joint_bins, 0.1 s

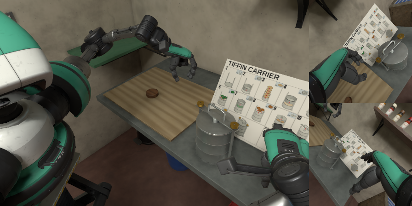R joints 84 7 -36 48 88 -75 -50, 651 38 278, 8 38 -92, 20 90 39, 96, tips 15 -12 123, 21 106 124, 4 106 125, -13 107 122, -28 104 102. L joints 4 96 29 126 74 -89 62, 440 366 305, 4 1 -100, -89 -45 -4, 33, tips 15 -23 124, 24 -71 125, 6 -71 125, -10 -41 65, -21 -38 58. Torso joints 235. Base. Camera 483 -313 706, -19 78 -60, 98 16 -10

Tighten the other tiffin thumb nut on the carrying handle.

128 128 128 128 128 128 128 255 128 128 128 128 128 128 128 128 128 128 128 128 128 128 128 128 127 128 128 128 128 128 88 128 128 128 128 128 128 128 128 128 128 128 128 128 128 128 128 128 128 128
